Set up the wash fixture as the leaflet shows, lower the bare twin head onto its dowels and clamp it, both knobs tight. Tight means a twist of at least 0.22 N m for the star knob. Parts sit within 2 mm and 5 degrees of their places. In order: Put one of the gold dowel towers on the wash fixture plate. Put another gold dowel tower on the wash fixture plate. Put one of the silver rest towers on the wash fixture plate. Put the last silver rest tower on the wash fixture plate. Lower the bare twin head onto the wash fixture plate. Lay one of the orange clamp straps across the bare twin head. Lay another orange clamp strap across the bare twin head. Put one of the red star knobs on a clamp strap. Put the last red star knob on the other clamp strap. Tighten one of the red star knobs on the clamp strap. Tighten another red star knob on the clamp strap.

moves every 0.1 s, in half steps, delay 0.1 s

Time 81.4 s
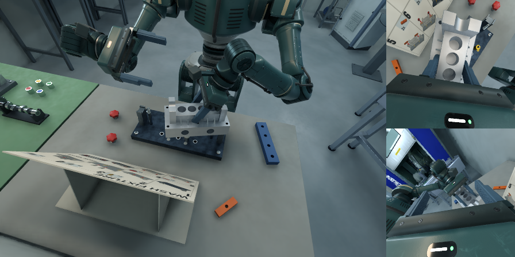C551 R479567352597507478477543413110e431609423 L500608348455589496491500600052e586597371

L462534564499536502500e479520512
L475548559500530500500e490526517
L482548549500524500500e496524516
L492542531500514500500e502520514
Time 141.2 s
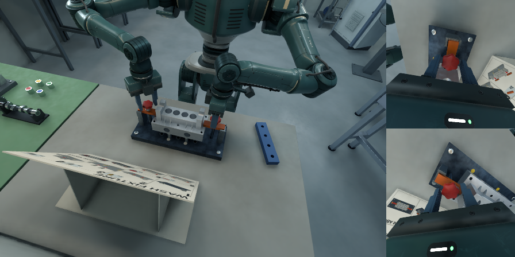C551 R461627373500600499585500553047e406568425 L523626356500600500473500404047e596585366

R500500500500500500460 L500500500500500500460
R500500500500500500460 L500500500500500500460
R498500499500500500460 L500500500500500500460
R500500500500500500462 L500500500500500500490
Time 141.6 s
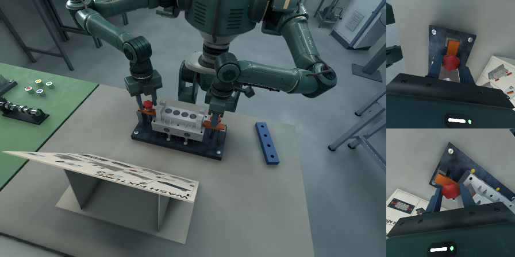C551 R461627373500600498585501553038e406569425 L523626356500600500473500404037e596585366

R500500500500506500500 L500500500500506500490
R500500500500530500500 L500500500500530500490
R500500500501558498500 L500500500500558500500
R500500500501586498500e502498497 L500500500500586500500
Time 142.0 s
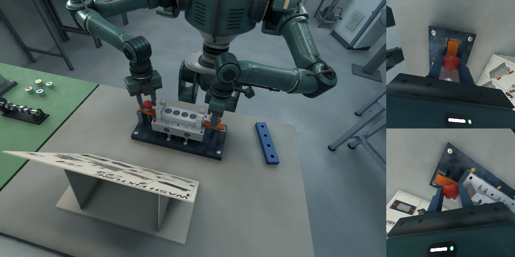C551 R461627373500600499589500545036e406569425 L523626356500600500465500406036e596584366

R500502500501604498500 L500500500500604500500
R500502500500612497500 L501502498500612500500
R500502500500614497500 L500502497501614498500
R502502501501614496500 L500502497501614498500
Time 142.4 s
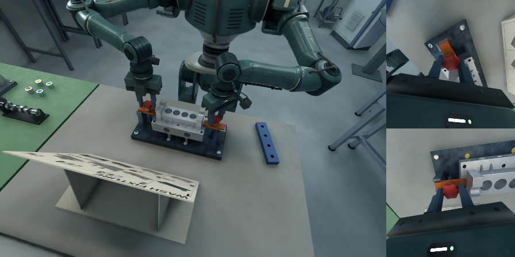C551 R461627373499600499598501478036e406569424 L523626356500600500414500450036e597581365

R503502500499614494500 L500502497501614498500
R503502500498614496500 L500502497501614498500
R503502500498614496500 L498502499501614498500
R503502500496614495500e498506506 L497502498500614500500
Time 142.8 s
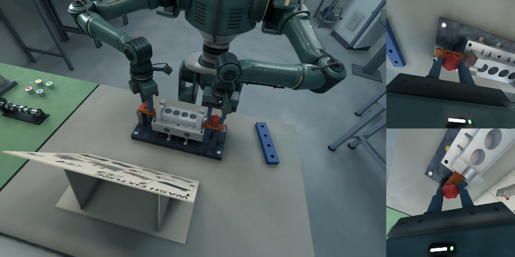C551 R460627374498600500551501414036e407571424 L523626356500600500404500529036e597578364

R503502500496614495500 L497502498500614500500
R503502500496614495500 L497502498500614500500
R504502498495614497500 L496502499500614500500
R502502497497614498500 L496502499500614500500
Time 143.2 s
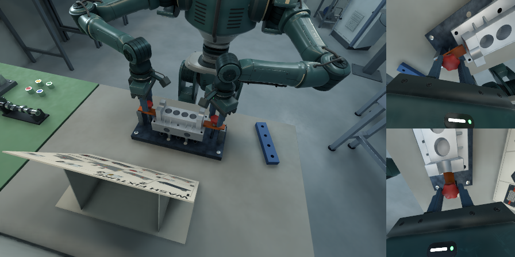C551 R461627374500600501472501404036e407573425 L523626356500600500455500589036e598575364

R502502497497614498500 L496502499500614500500
R502502497497614498500e497502505 L494502501500616500500
R502502497497614498500 L496502502501616498500
R502502497497614498500 L496502502501614498500
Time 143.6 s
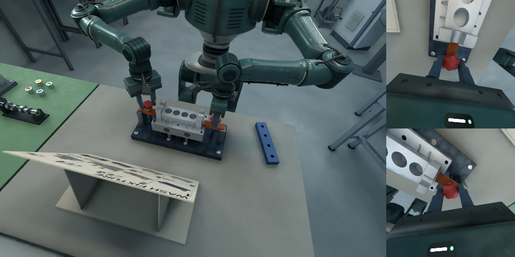C551 R461627374500600501411501455036e407574425 L523626356500600500535500594036e598573363

R501502496497614498500 L496502502501614498500
R501502496497614498500 L496502502501614498500
R500502497496614499500 L498502503501616498500
R500502497497614500500 L498502503501616498500
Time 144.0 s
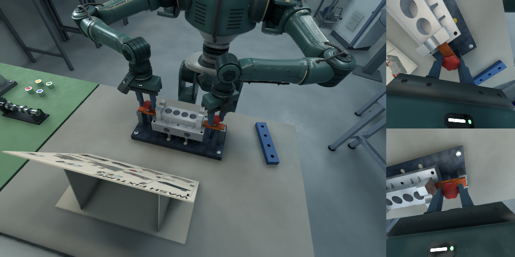C551 R461627374501600501406501533036e407576426 L523626356500600500592500539036e598571363

R500502497498614499500 L498502503501614498500
R500502497498616499500 L499502504501614498500
R500502497498616499500 L499502504501614498500
R498502499498614499500e499506504 L499502504501614498500
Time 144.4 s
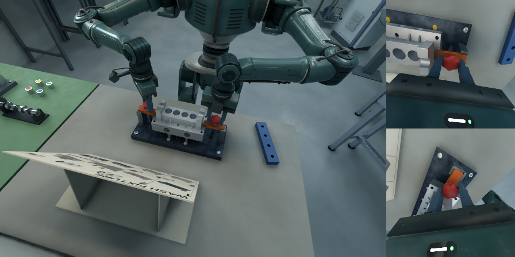C551 R461627374501600500460500592036e407579426 L523626356500600500591500460036e598569363

R498502499498608499500 L500502503501608498500
R498502499498578499500 L500502503501578498500
R498502499498544499500 L500502503501542498500
L502502501501518498500
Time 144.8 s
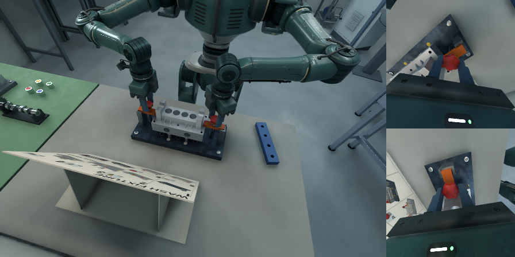C551 R461627373500600500530500595036e408580426 L523626356499600500542500409036e598568362

hold
hold
R498502499498500499514 L502502501501498498514
R498502499498500499511 L502502501501498498511
